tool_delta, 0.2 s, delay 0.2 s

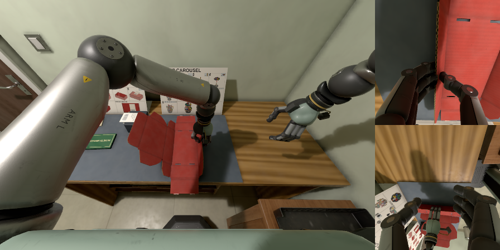R 347 382 325, -25 95 16, -1 17 -99, 66, tips 0 -43 145, 23 41 147, 0 41 147, -23 41 147. L 71 551 380, 0 100 0, -100 0 5, 0, tips 0 11 144, 23 -6 146, 0 -5 146, -23 -5 145. Base. Head 0 48. Camera 611, 0 75 67, 100 0 0

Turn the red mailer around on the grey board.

R500500500500500500501t500499500i500500500m500500500r500500500 L520503500500500534500t500486494i500508496m500509496r500505498 B500500500
